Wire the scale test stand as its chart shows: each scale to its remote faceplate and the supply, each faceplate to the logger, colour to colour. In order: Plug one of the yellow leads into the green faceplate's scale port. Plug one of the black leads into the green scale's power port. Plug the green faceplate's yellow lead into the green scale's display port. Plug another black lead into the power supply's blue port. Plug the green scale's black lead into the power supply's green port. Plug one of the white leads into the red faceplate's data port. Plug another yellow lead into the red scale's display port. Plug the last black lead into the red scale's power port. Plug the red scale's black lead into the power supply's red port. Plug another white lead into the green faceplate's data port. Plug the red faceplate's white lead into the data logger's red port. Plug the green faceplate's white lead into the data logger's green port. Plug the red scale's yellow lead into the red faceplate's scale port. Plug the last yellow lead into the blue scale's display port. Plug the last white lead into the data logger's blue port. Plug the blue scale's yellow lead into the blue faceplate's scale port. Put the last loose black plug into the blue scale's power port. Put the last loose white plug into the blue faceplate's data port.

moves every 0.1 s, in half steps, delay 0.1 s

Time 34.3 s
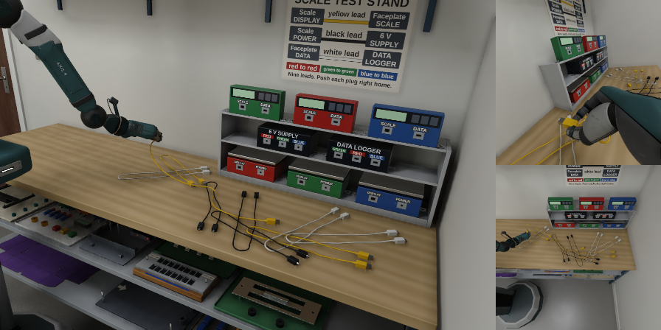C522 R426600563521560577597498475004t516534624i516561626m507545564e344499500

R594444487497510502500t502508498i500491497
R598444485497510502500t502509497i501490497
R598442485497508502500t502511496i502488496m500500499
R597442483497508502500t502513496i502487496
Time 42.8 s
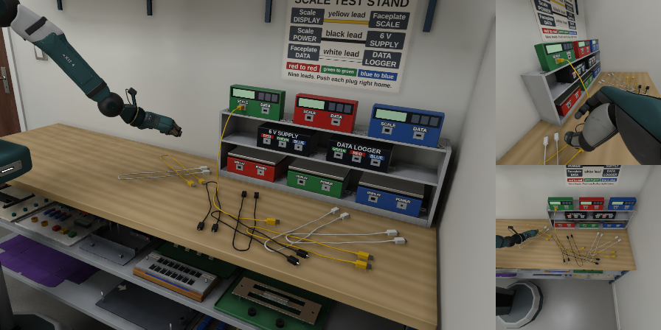C522 R439594556524564573595499469017t515525624i515570626m506543574e344499497

hold
B502500500
B508500501
B516500501
B525500500
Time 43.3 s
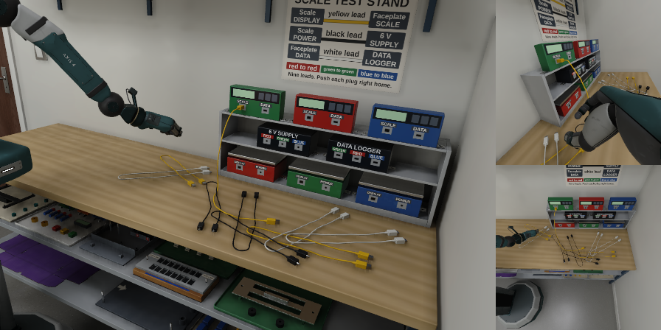C522 R440594556524564573595499469017t515525624i515570626m506543574e347499496

B533500500
B541500500
B547500500
B554500501
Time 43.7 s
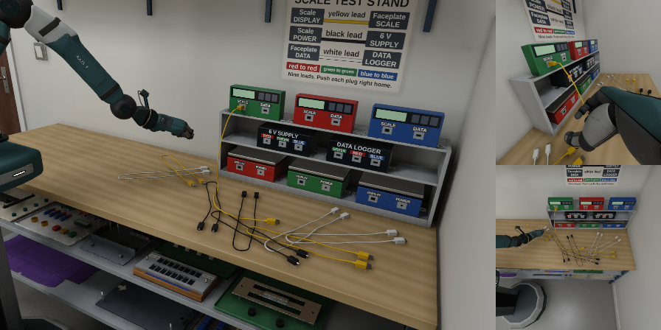C522 R454594549524564573595499469017t515525624i515570626m506543574e363499488

B559500501
B563500501
B567500501
B569500501
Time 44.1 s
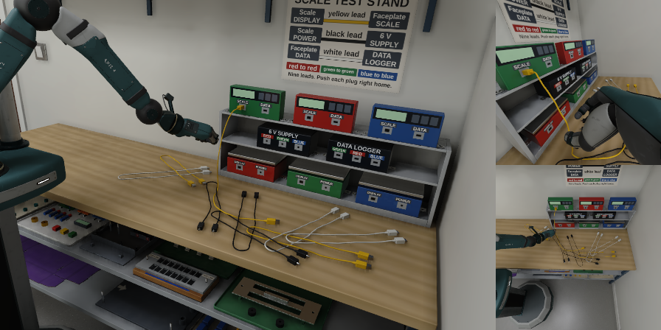C522 R478594538524564573595499470017t515525624i515570626m506543574e387499476

B570500501
B569500501
B568500501
B567500501
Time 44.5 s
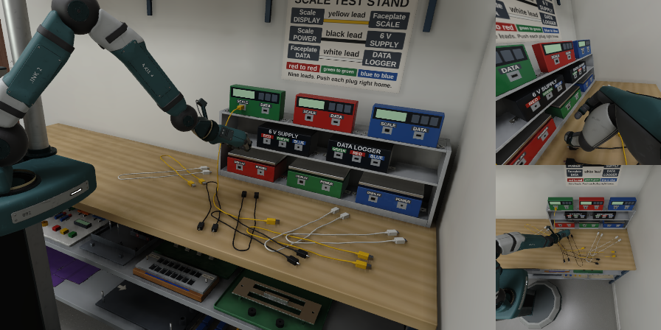C522 R505594525523564573595499470017t515525624i515570626m506543574e415499464

B564500501
B559500501
B553500501
B547500500
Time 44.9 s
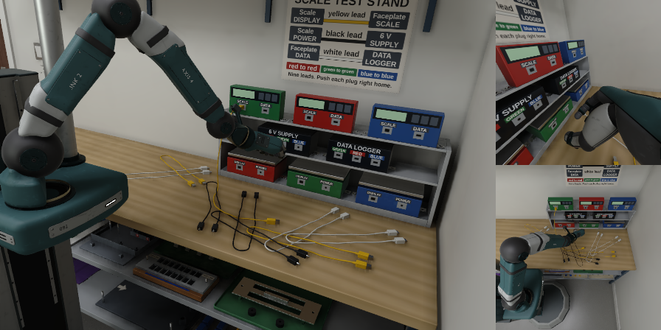C522 R530594514523564573595499470017t515525624i515570626m506543574e438499452

B541500500
B533500500
B525500501
B516500500
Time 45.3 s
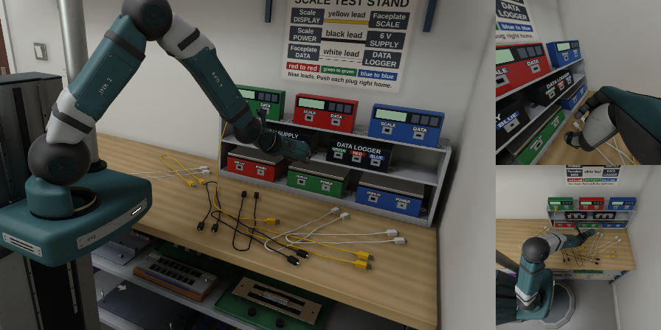C522 R545594507523564573595500470017t515525624i515570626m506543574e452499446

B508500500
hold
hold
hold
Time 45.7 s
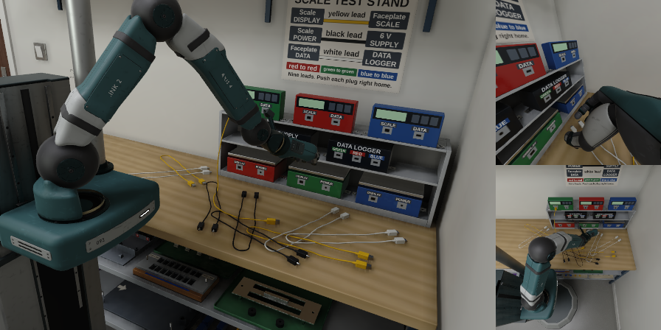C522 R547594506523564573596499470017t515525624i515570626m506543574e454499445

hold
R486500508500496500500
R468504521498494501500
R447518533497488502500
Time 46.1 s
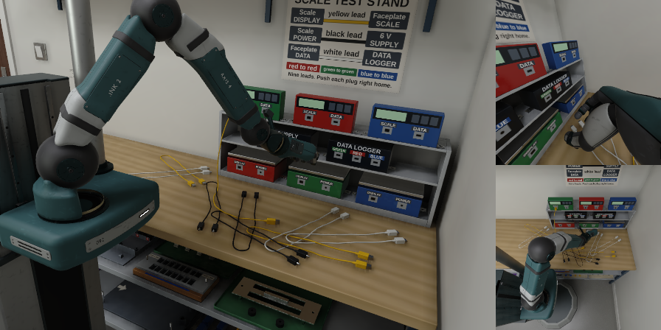C522 R545594507522564573596499472017t515525624i515570626m506543574e452498446

R433536544496484500500
R426558548496484500500
R426574548496482500500
R429582548496482500500
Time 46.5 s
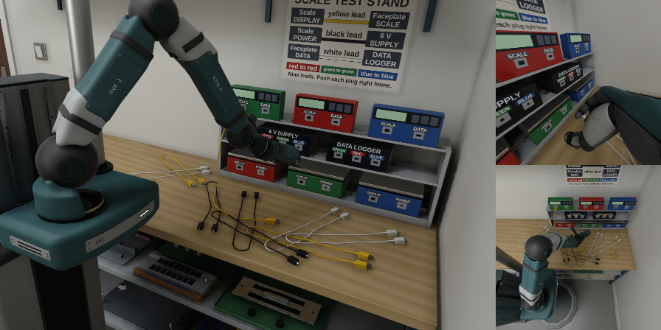C522 R531604516513567573599499483017t515525624i515570626m506543574e453501452

R429584548495482503500
R426584548495482503500
R428582547496482500500
R429576546496482500500
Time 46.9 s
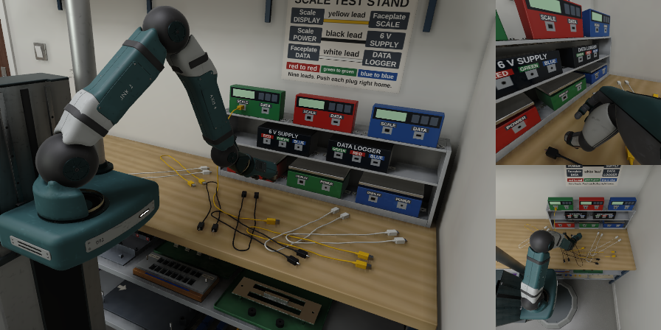C522 R515623526503570571600500496017t515525624i515570626m506543574e457510464

R436564542496484500500
R451544531497488499500
R468526521500492500500
R484514512
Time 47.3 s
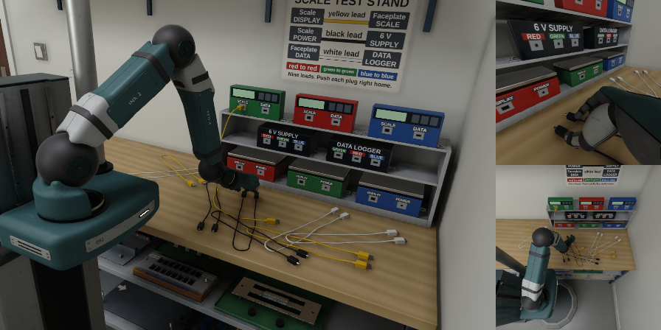C522 R503635533495572569600499507017t515525624i515570626m506543574e457517472

R494504506500498500500
hold
hold
hold
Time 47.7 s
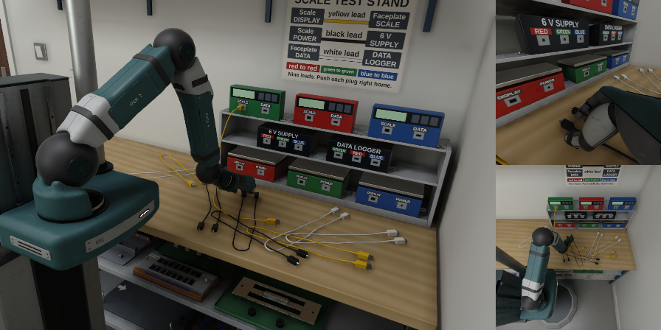C522 R502636534495572569600499508017t515525624i515570626m506543574e457517472

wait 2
R502502503t500501500i500496499
R506506510t501505499i501492498m500500498
R510512517t500501500i500497499m500501500
R511516519t500504499i500496499m500500499
R509518516498500501500t500498501i499504501m500500502
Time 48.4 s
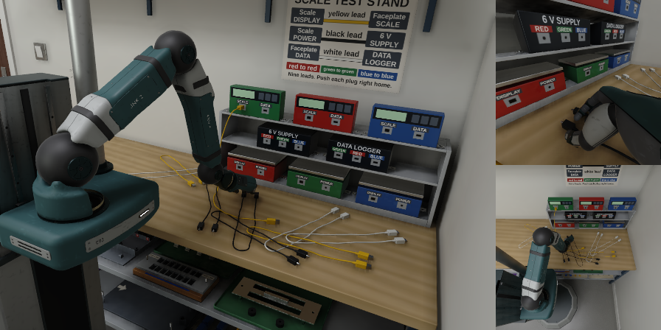C522 R503638537494572570600500509012t515527623i516565624m506543573e458520474

R504518511m500500501
R501514506500500500500
R499508503
hold
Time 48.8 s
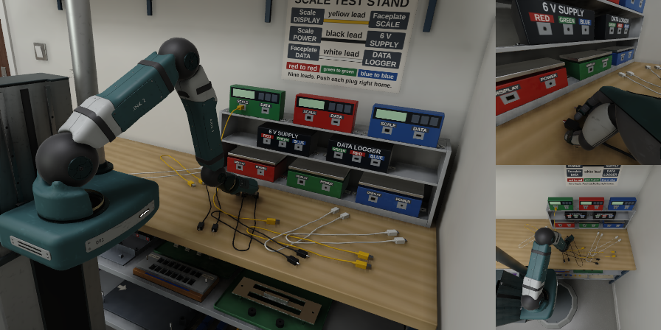C522 R504641539493572569600500509015t516526624i515568625m506543574e459523476

hold
Rt499505500i500495500
hold
hold
R500502500t499505500i500495500
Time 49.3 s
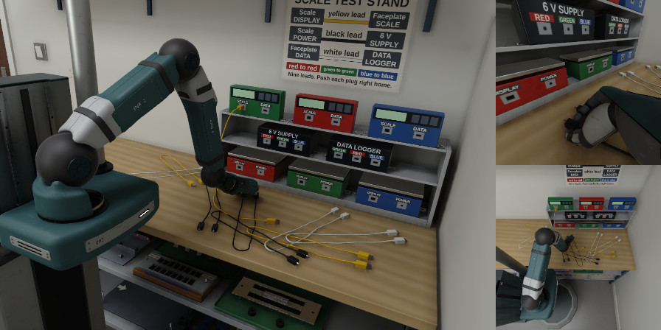C522 R504641539494572569600500509010t516529624i515565625m506543574e459523476

Ri500495500
Rt499504500i500495500
Rt499505500i501494500
Rt499502499i500497499
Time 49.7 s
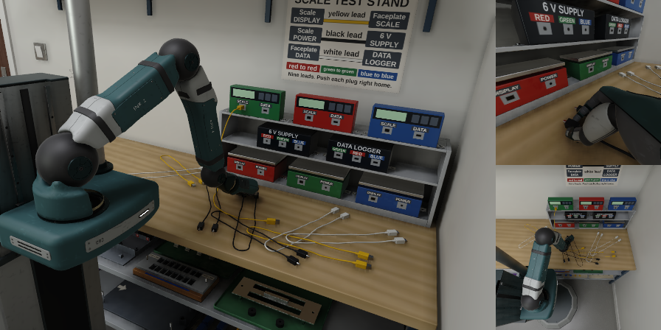C522 R504641539494572569600500509005t516532625i515561626m506543574e459523476

Rt500506498i501493498m500500499
Rt500510496i502490496m500500497
Rt500511496i502490496
Rt500511497i502489497m500500497
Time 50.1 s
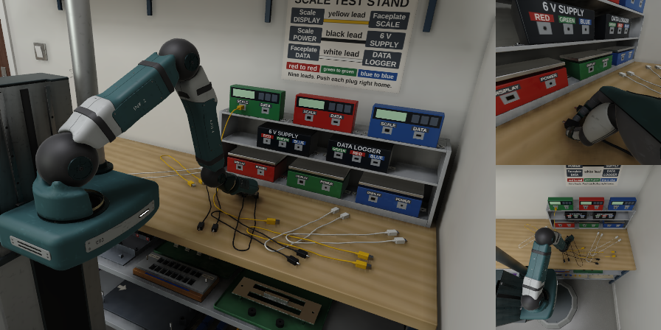C522 R504641539493572569600500509004t516533624i516560625m506544572e459523476

Ri501490497m500500497
Rt500510497i501491497m500500497
Ri501490496m500500497
Rm500500497
